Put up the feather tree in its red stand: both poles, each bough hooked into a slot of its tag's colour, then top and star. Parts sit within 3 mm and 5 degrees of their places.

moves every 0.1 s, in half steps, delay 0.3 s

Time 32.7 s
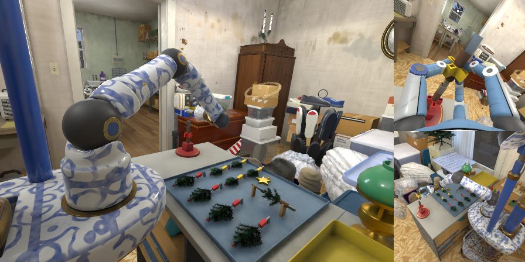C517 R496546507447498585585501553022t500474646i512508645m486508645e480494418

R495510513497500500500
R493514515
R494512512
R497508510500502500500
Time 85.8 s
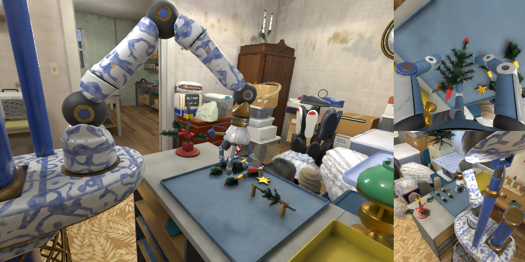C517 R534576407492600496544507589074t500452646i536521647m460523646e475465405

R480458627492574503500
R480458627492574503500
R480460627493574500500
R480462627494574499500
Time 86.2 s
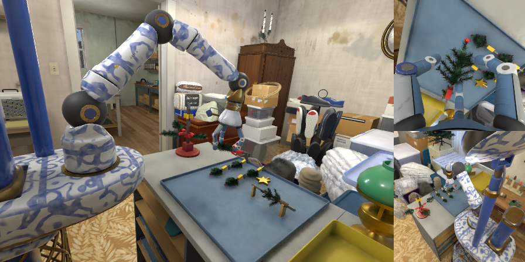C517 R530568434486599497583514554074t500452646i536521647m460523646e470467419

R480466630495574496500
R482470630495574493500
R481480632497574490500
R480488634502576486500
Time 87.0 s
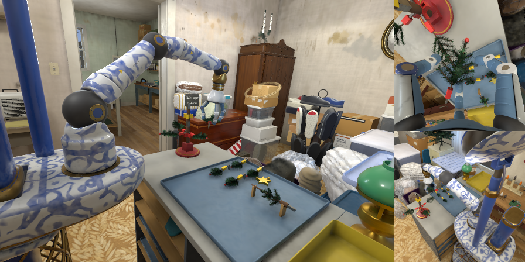C517 R522555490492600503587508451074t500452646i536521647m460523646e461479442

R486544601519554482500
R488546587518544484500
R494538561516530488500e473532527
R498526538511518492500
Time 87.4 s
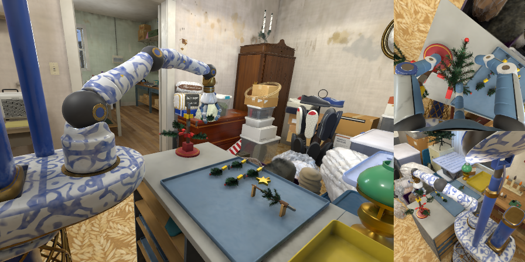C517 R518562515508599511556505417074t500452646i536521646m460523646e456489452

R500514517507510495500
hold
R502500499502500499500
R502498499
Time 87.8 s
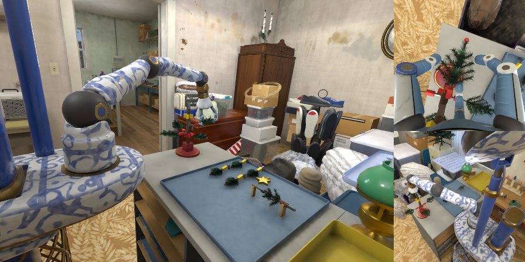C517 R517569527517597517539509408074t500452646i537520646m460523646e450497458

hold
R496504501
R491510501
R490510500
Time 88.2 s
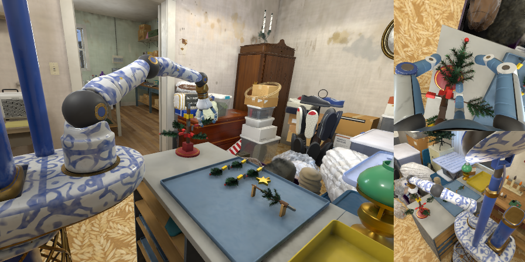C517 R517569527518597518538510408074t500452646i537520646m460523646e450497459

R493508497
R495508496
R498508497
R498510497
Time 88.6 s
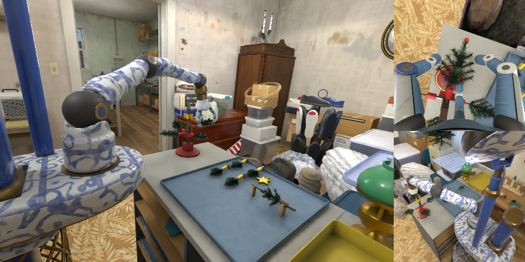C517 R516571527518597518539510408074t500452646i537520646m460523646e449497459

R499512498
R500508500
hold
Ri493496499m508493499
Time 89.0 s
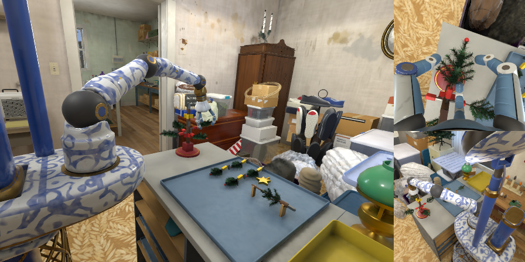C517 R515573527518597518539510408074t500452646i537521646m460523646e448496459

hold
hold
R500510500
R500520500
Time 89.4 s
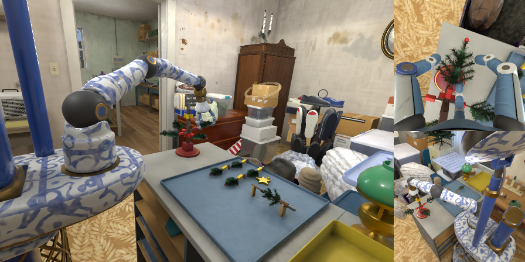C517 R515574527518597518539510408075t500452646i536521647m460523646e448497459

R500522500
R502516499t500506499i495496499m506495499
R500510497t500502500i498499500m502498500
Rt500499500i501500500m499500500
Rt500499500i501501500m499501500
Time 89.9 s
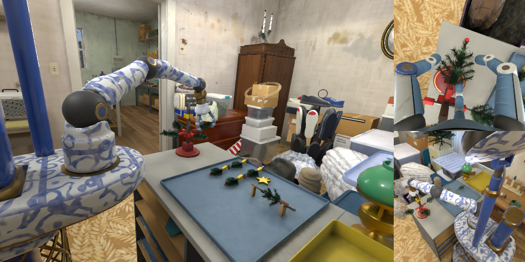C517 R515577527518597518539510408075t500452646i536521647m460523646e448498460

Rt500498500i502501500m498501500
Rt500498500i502501500m498501500
Rt500497500i503502500m497502500
Rt500498500i505503500
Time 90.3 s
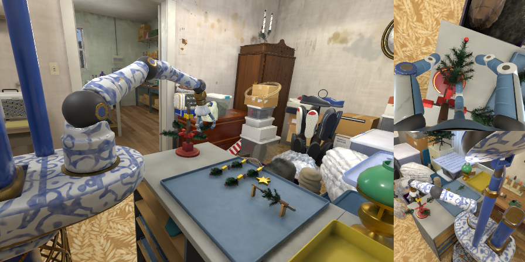C517 R515578527518597518539510408077t500450647i537521647m459524646e448498460

Rt500501500i505503500
Rt500501500
hold
hold
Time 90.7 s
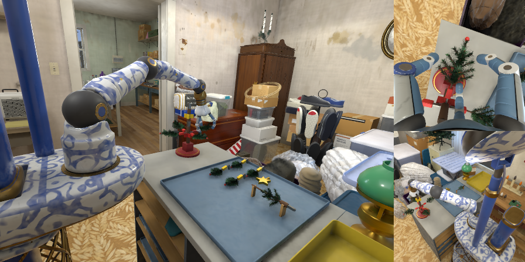C517 R515578527518597518539510408083t500448647i540523647m457525646e448498460

R501488502t500496500i505503500m496502500
R503472500
R504454499500498500500t500496500
R508442494498494501500t500504500i497498500m503498500
R520444480498484501500m505497500
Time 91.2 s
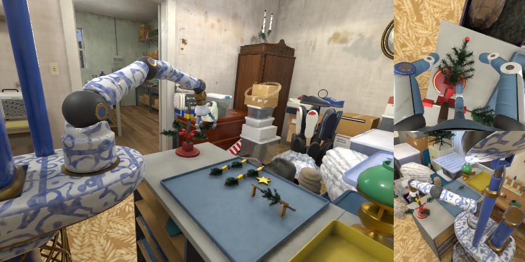C517 R515577527518597518539510408087t500448647i544526647m455526646e448498460

R537458459497468502500t500505500
R556476433495446503500t500505500i496498500m504497500
R569496411492428503500t500505500i496498500m504498500
R574512401491418501500t500503500i496498500m504498500
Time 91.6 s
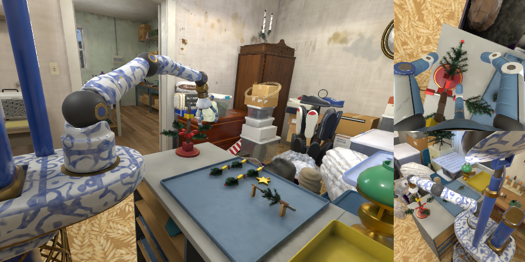C517 R517567525517597518544509410088t500448647i545526647m455526646e450494457

R572524402490416497500t500506499i491495499m509495499
R568534402489414495500t500501500i499499500m501499500e561512464
R564538403488414494500m499501500
R562542407490414493500
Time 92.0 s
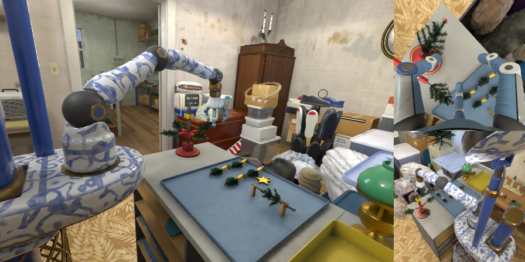C517 R530565509507598520580507440078t500454647i541524647m460523646e463489448

R562542407490414493500t500499500
R559544407488414494500t500499500
R558544409487414492500
R559544411488414494500
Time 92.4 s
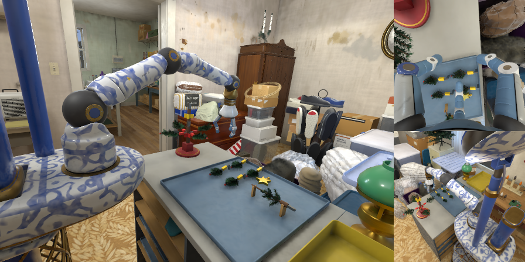C517 R544573489500599515600500497074t500455647i539522647m461522646e475492440

R561542410489414495500
R561542410491414494500
R556540413492420496500
R543532433493438497500
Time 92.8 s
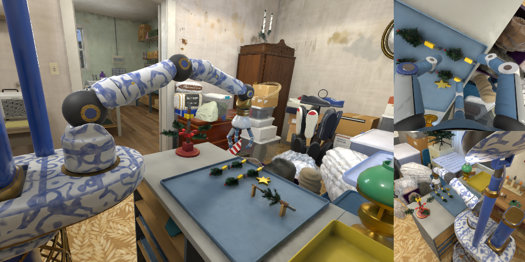C517 R556582469499600507583497556075t500454647i540523647m461523646e486498433

R529522455496458498500
R515510480498478497500
R504502495
hold
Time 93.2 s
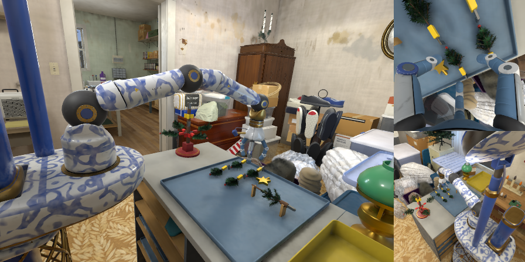C517 R567589453499600501544500590075t500454647i540523647m461523646e495506424

hold
R500506500500500500500
R500518500
R500534500500498500500
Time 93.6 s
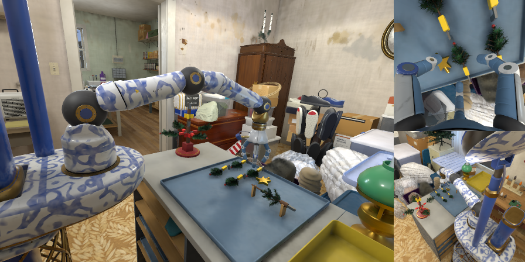C517 R569591449500600500531500595075t500454647i540523647m461523646e496507423

R500544500
R500548500500498500500
R499546498
R499534498
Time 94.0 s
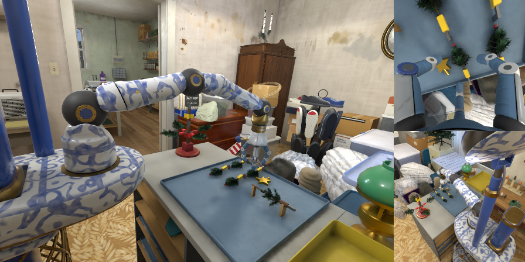C517 R569595449500600500531500595075t500454647i540523647m461523646e496509423

R500522500
R500510500
R502504499
hold
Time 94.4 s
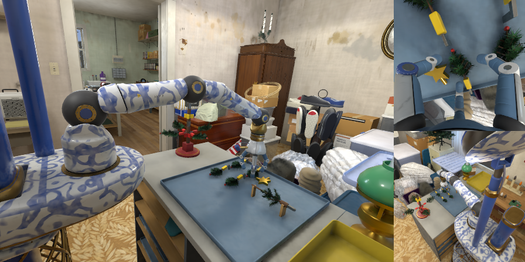C517 R569604449500600500530500595075t500454647i540523647m461523646e497515423

Rt500503500i497499500m502498500
Rt500505500i495498500m504497500
Rt500505500
Rt500505500i496497500m504498500
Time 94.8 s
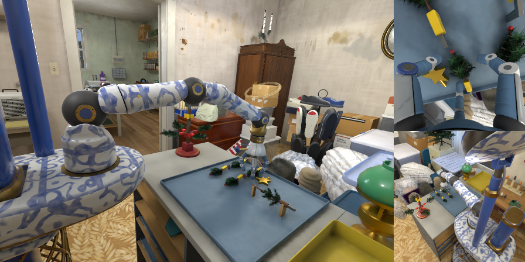C517 R569606449500600500530500595075t500454647i540523647m461523646e498516423

Rt500505500i496497500m504498500
Rt500505500i496497500m504498500
Rt500505500i495497500m504498500
Rt500505500i499500500m501500500
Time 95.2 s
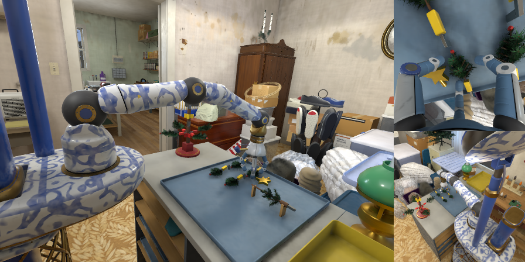C517 R569606449500600500530500595065t500460647i535520647m465520646e498516423

Rt500502499i497498499m503499499
Rt500505498i492496497m507496498
Rt500506498i490494497m510494498
Rm509495498
R500496500
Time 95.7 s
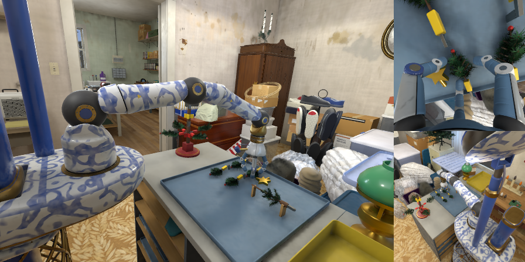C517 R569606449500600500530500595059t500464647i533519647m467519646e498516423

R500482500
R500464500
R500440500
R500422500
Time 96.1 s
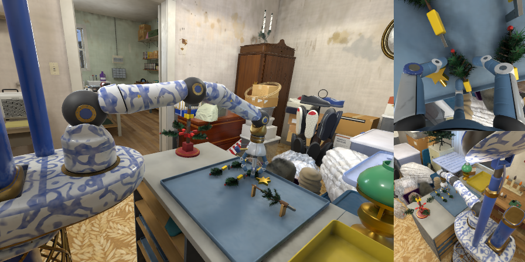C517 R569605449500600500530500595057t500465646i532518646m468518646e498516423

R497430500
R497450500
R500476500
hold
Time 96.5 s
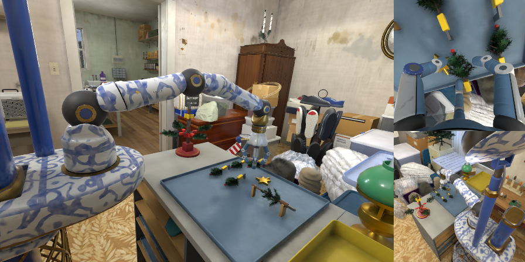C517 R569592449500600500530500595057t500465646i532518646m468518646e496509423

hold
R500500500
R498496501500498500500
R489488513497486500500
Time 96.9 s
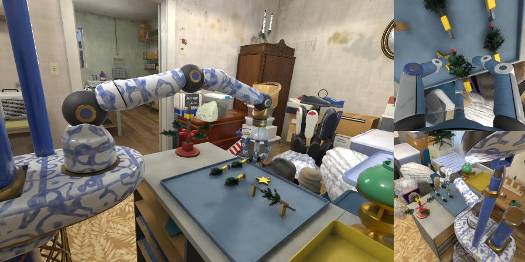C517 R569588449500600500530500595057t500465646i532518646m468518646e495505422

R478476528496470498500m509497498e479476522
R457458550493444497500e464458536
R441444569492424499500
R432436578490414500500
R432434580490412500500
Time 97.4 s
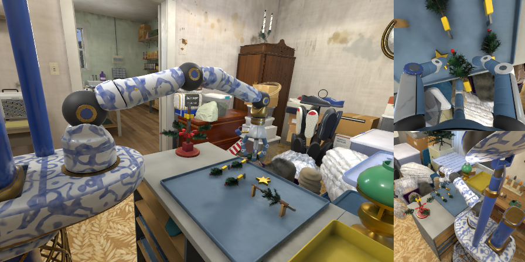C517 R567586452501600498520501598057t500465646i532518646m468518646e493503424

R432432580490410497500
R430432582490410497500
R431432579490412497500
R432434580490412497500
